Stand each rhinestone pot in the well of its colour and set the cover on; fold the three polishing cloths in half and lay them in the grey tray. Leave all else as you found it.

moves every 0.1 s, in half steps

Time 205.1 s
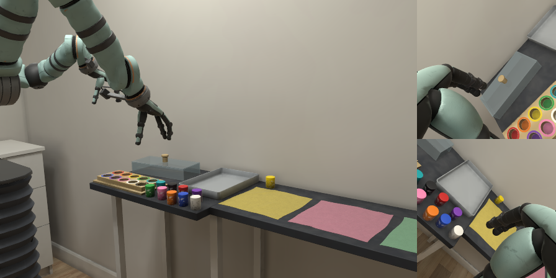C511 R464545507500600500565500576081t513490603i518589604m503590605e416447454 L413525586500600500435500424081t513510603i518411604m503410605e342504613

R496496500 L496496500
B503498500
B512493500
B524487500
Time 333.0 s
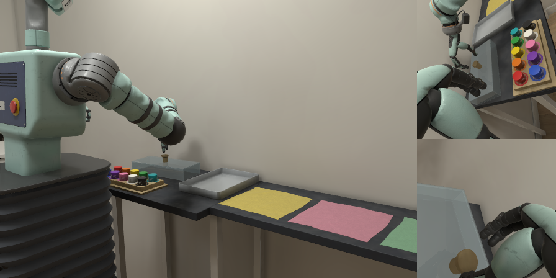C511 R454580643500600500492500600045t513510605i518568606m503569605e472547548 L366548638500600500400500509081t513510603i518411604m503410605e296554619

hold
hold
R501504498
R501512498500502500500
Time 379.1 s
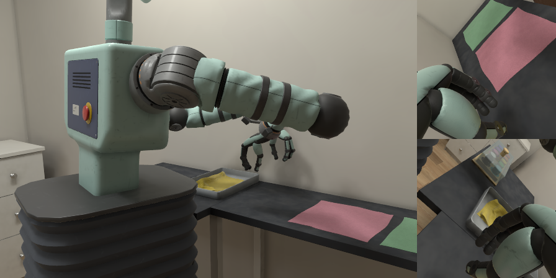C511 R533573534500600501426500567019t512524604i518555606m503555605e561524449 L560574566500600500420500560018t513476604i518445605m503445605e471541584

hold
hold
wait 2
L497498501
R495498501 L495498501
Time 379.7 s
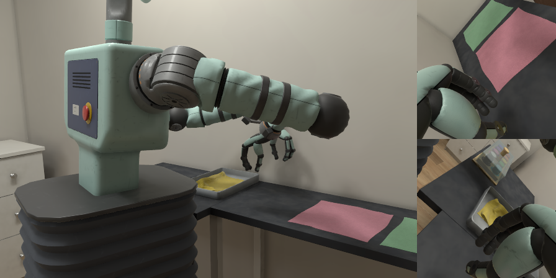C511 R534574534500600501426500567019t512524604i518555606m503555605e561524448 L560574566500600500420500560018t513476604i518445605m503445605e471541584

hold
hold
hold
R491496507t500495500i500505500m500505500 L491496507t500506500i500495500m500494500
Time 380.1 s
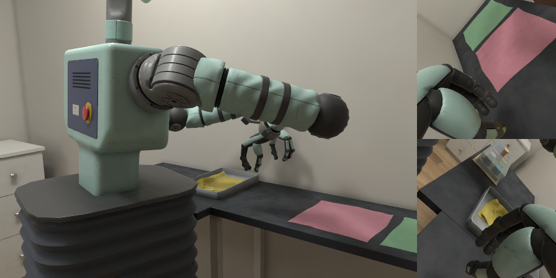C511 R533574534500600501426500567019t512524604i518555606m503555605e561524449 L560574566500600500420500560018t513476604i518445605m503445605e471541584

R485498514t500494500i500506500m500506500 L483496513
R477498524 L475498523501498498500
R470498531 L467500532i500498500
R462498541 L460498541504498498500
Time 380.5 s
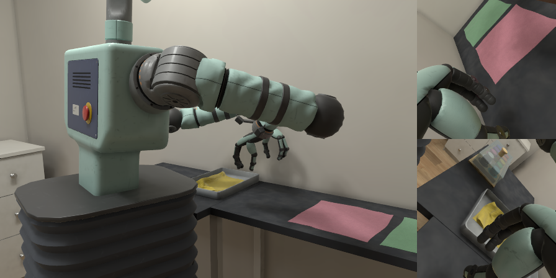C511 R528574541500600500426500567030t512518604i518561606m503561605e560525454 L554574572501600501419500559029t513482604i518440605m503439605e466543588

R456498548 L452498546504498498500
R449498556 L444498553504498498500e449518528
R445498563500500500500 L439498561504498498500
R441498565 L438500563505498496500
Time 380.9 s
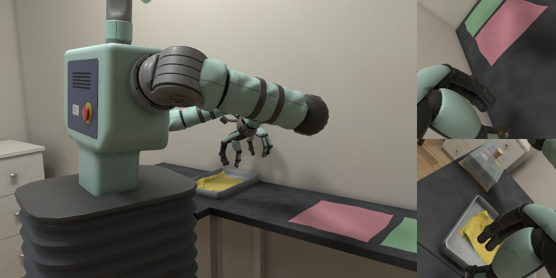C511 R517574554500600499426500567030t512518604i518561606m503561605e557526468 L542574585504600505418500558030t513482604i518440605m503439605e454547595

R439498564 L436500562505498496500
R442498563 L436500562504498498500
R442500563 L436500562504498498500
R442500563 L438500563504496498500
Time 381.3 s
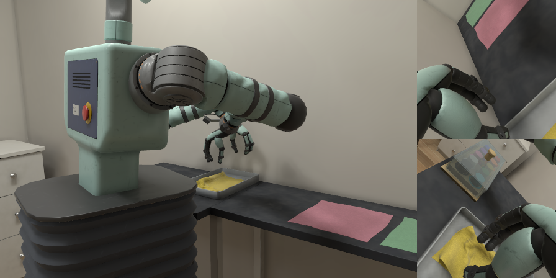C511 R504575568500600499426500567030t512518604i518561606m503561605e549527485 L528575599507599508417501556030t513482604i518440605m503439605e439548601

R443502562 L440504560504496498500
R451514552 L447514550504498498500e454510503
R460524541 L456526539
R472530528 L468532527
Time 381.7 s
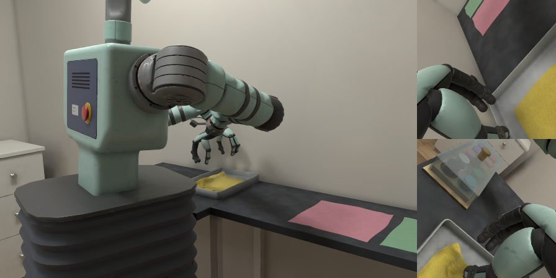C511 R493579580500600499426500567030t512518604i518561606m503561605e538528497 L517579610509599510416502555030t513482604i518440605m503439605e428550602

R481532517 L478530517
R487526511 L485524510
R491516507 L490516506
R495506501500502500500 L495508501
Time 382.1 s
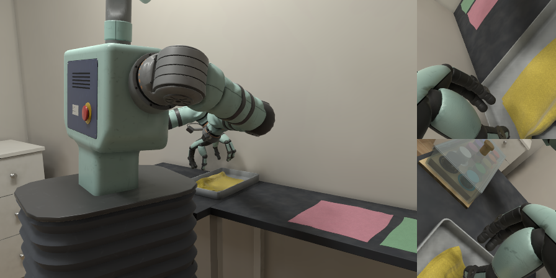C511 R491585582500600500426500567030t512518604i518561606m503561605e533532500 L514585613508599510416502555030t513482604i518440605m503439605e424552601

hold
hold
hold
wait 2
R503496495 L502496497
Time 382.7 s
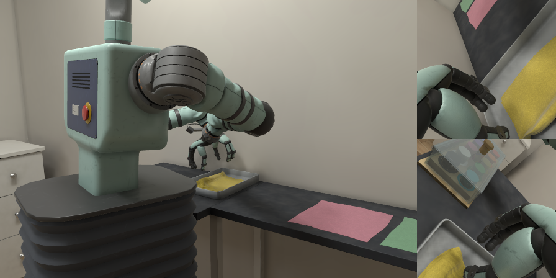C511 R491585582500600499426500567030t512518604i518561606m503561605e533532500 L514585613508599510416501555030t513482604i518440605m503439605e424552601

hold
L500496496
hold
L499496497
R499498497t500502500i500498500m500498500 Lt500498500i500502500m500502500
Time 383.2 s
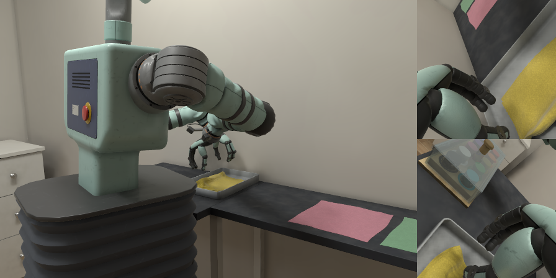C511 R491585582500600499426500567030t512518604i518561606m503561605e533532500 L515585613508599510416501555030t513482604i518440605m503439605e425552601

R498502499500502500500t501505500i500495499 L498502499t500496500i500503500m500501500
R497508501500506500500t500502500i500498500 L496508500501500498500t500499500i500502500m500502500
R498514503501510498500 L493514500t500496500i500503500
R499518506501514498500t500499500 L492518502t500501500i500499500
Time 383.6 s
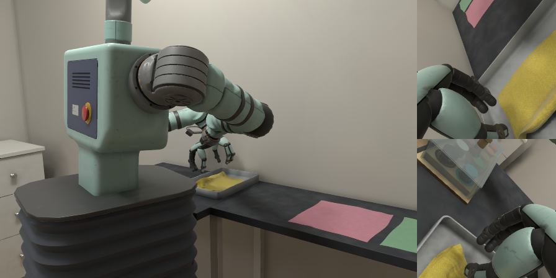C511 R491588583500600499430501572025t513520604i518558606m503559605e532533500 L514588613509599510416502555024t513478604i518443605m503441605e424553600

R499522506502516501500 L490522506i500499500
R497528505502518501500 L490528506
R497530505501514498500 L494530503
R499530502501510498500 L496528500
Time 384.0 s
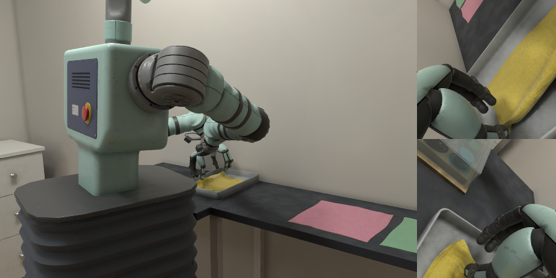C511 R491594585500600500438500578026t513520604i518558606m503559605e529536500 L512594615509599510417502555026t513480604i518441606m503441605e423555599

R498528499 L497526498
R499522497 L498524499
R499516497 L499516497
R502512497 L499510497
